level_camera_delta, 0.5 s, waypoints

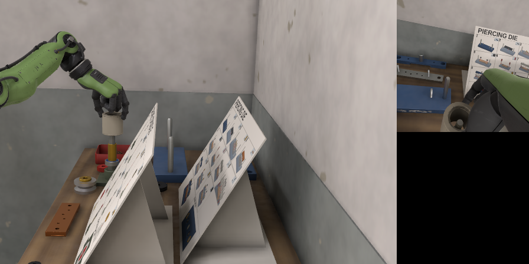R -220 323 1414, 10 94 32, 95 0 -30, 33, tips 15 13 124, 15 77 125, 7 45 62, -10 43 55. Base. Camera 518, 1 25 97, 100 -3 0

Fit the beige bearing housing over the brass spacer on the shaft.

R500571501501483500485t503526495i503474494m500500500r500500500 B500500500
